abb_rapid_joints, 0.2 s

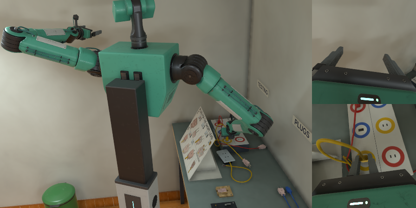R joints 10 49 -48 88 34 -21 15, 537 -323 94, 60 29 -75, 43 -90 0, 21. L joints 55 137 -53 138 -26 -9 -51, 420 500 795, 100 -3 -7, -5 -97 -22, 110. Torso joints 922. Base. Camera -1217 -631 1165, 83 37 -42, 38 -92 -7
T_ROB_R: MoveAbsJ [10.1,48.7,-48.5,87.9,33.8,-21.4,14.5], vmax, fine, tool0;
T_ROB_R: g_MoveTo 20.7;
T_ROB_L: MoveAbsJ [54.7,136.8,-52.5,138.4,-25.8,-9.1,-51.2], vmax, fine, tool0;
T_ROB_L: g_MoveTo 110.0;
Set_torso [922.2];
Set_base [0.0,0.0,0.0];

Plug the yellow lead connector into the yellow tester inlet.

T_ROB_R: MoveAbsJ [10.2,48.5,-48.7,87.5,33.8,-21.4,14.4], vmax, fine, tool0;
T_ROB_R: g_MoveTo 0.0;
T_ROB_L: MoveAbsJ [54.5,136.7,-52.3,138.4,-25.7,-9.2,-51.2], vmax, fine, tool0;
